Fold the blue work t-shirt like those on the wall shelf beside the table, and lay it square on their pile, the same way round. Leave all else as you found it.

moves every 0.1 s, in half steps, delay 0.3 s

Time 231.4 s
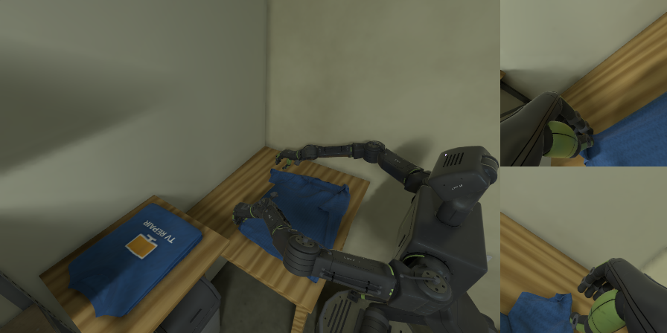C537 R540714539471594520428465560031t515524624i521570626m504569625r488570622l472572609e644664495 L483718440483598512581521445000t515461625i521448626m502451626r487453621l472451609e530651350

R545498472493528496500
R547496471493528496500
R548496469491528495500e513490504
R548498469489530494500e510488503
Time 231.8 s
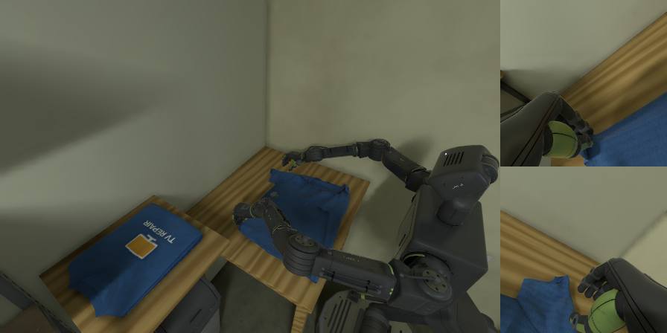C537 R549714533478596519440471575031t515524624i521570626m504569625r488570622l472572609e650662497 L482718440483598512581521445000t515461625i521448626m502451626r487453621l472451609e530651350

R548500469489530494500
R548498469491530495500
R550500470491530495500
R552500470491530495500
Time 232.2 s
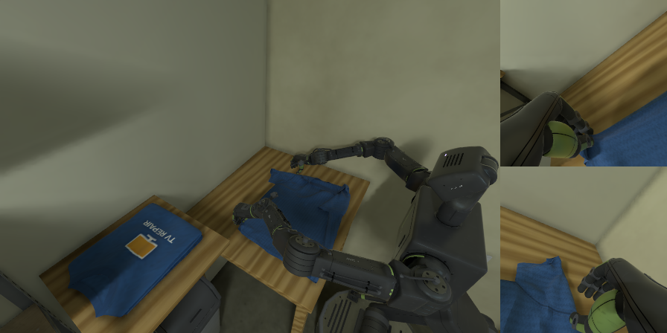C537 R560714526485597517458478588031t515524624i521570626m504569625r488570622l472572609e654660498 L483718440483598512581521445000t515461625i521448626m502451626r487453621l472451609e530651350

R550500470489530494500
R550502470489530496500e504494501 Le501502504
R549504472491528495500
R547502473491526495500
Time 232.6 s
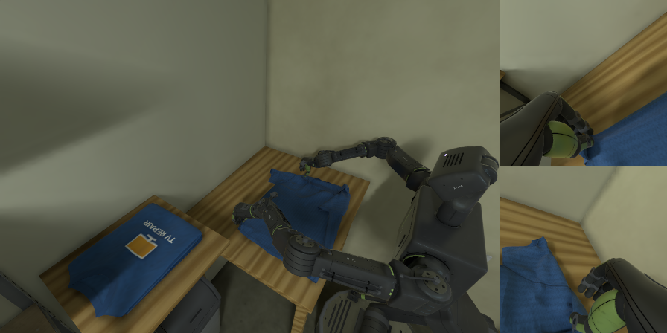C537 R571714520491599513479485597031t515524624i521570626m504569625r488570622l472572609e657660498 L482718440483598512581521445000t515461625i521448626m502451626r487453621l472451609e530651350

R545502472491526495500
R545504472493526496500
R542504474493524496500
R542502476492522498500
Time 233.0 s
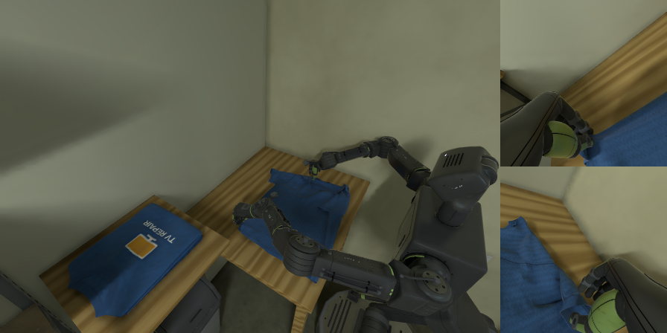C537 R582715514496600507500493600031t515524624i521570626m504569625r488570622l472572609e659659498 L483718440483598512581521445000t515461625i521448626m502451626r487453621l472451609e530651350

R539502477492520498500
R534504479493518496500
R521502488497512497500e499496502
hold
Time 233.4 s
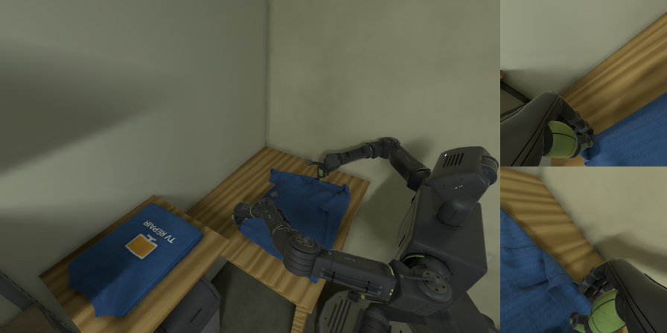C537 R591716508499600503518498598031t515524624i521570626m504569625r488570622l472572609e661660498 L482718440483598512581521445000t515461625i521448626m502451626r487453621l472451609e530651350

hold
hold
hold
hold
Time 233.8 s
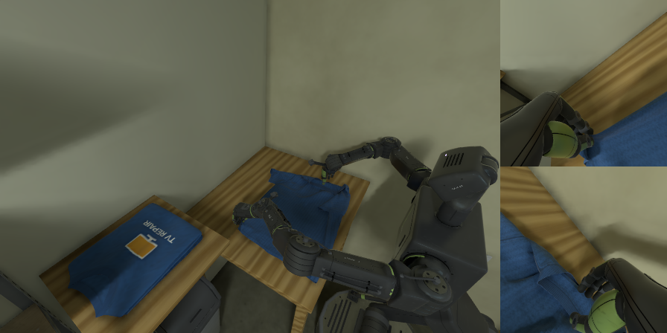C537 R595717506500600501525499597031t515524624i521570626m504569625r488570622l472572609e662660499 L482718440483598512581521445000t515461625i521448626m502451626r487453621l472451609e530651350

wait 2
R494514504500504500500
R491530510500508500500
R490538511500508500500
R492536512500508500500
R494532511500508500500
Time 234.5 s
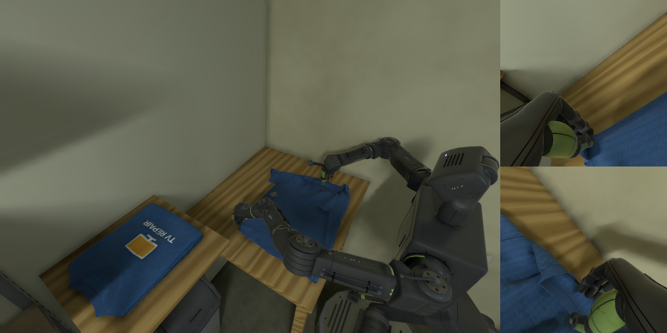C537 R594719507501600500526500596031t515524624i521570626m504569625r488570622l472572609e662661499 L483718440483598512581521445000t515461625i521448626m502451626r487453621l472451609e530651350

R494528506500506500500
R497522501
R501516498
R501510498
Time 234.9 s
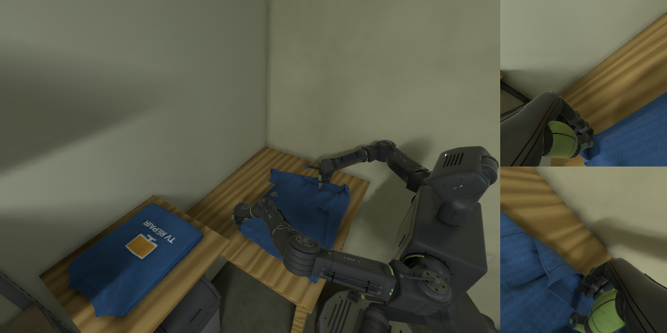C537 R592727510501600500532500595031t515524624i521570626m504569625r488570622l472572609e658664498 L483718440483598512581521445000t515461625i521448626m502451626r487453621l472451609e530651350

R501504498
R501500498
hold
hold
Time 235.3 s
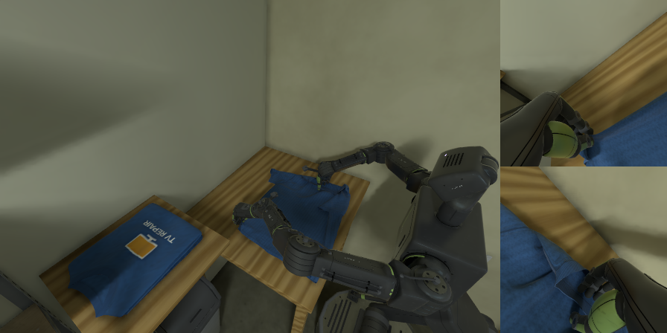C537 R592731511501600500533500594031t515524624i521570626m504569625r488570622l472572609e657667498 L483718440483598512581521445000t515461625i521448626m502451626r487453621l472451609e530651350

hold
hold
Ri501499500
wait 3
Ri499500500
hold
Rt500504500i500495500m500497501r500496500l500496500
R503498499t500505500i500494500m500496500r500494500l500495500
R502498501t500505500i500494500m500495500l500495500
R501498503t500505500i500493500m500494500r500494500l501495500
R501498503t500505500i500493500m500495500r500494500l501495500
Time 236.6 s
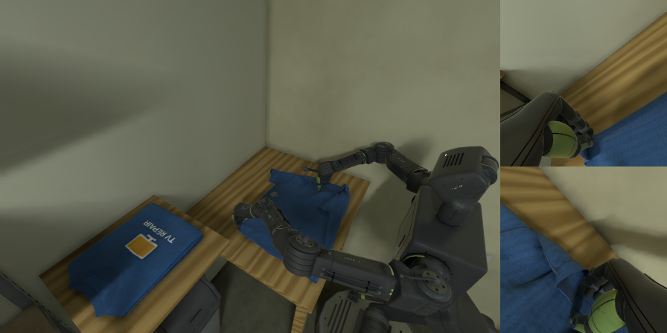C537 R592731511501600500533500594030t515524624i521569626m504569625r488570622l472571609e657667498 L483718440483598512581521445000t515461625i521448626m502451626r487453621l472451609e530651350

R503498503i500493500m500495500r500494500l500495500
Rt500505500i500493499m500494500r500494499l500495500
R502498501t500505500i500492499m500495500r500494499l500495500
R501498503t500505500i500493499m500495500r500494500l500495500
